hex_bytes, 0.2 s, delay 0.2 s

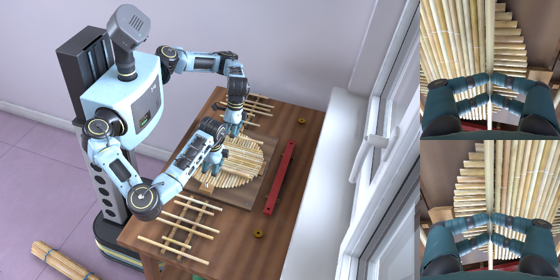R 24 1010 889, 6 99 15, 37 -16 92, 1, tips 19 -8 108, 19 8 109, -19 8 109, -19 -8 109. L 88 1011 1049, -7 99 -15, 37 17 92, 1, tips 19 8 109, 19 -9 109, -19 -9 109, -19 8 108. Base. Camera 1048, 0 70 71, 100 -1 0

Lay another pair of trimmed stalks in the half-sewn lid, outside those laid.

8058008037FE808801FFF800800800800800800800800800800800800800800800800800800FFF800800800800800800800800800800800800800800800
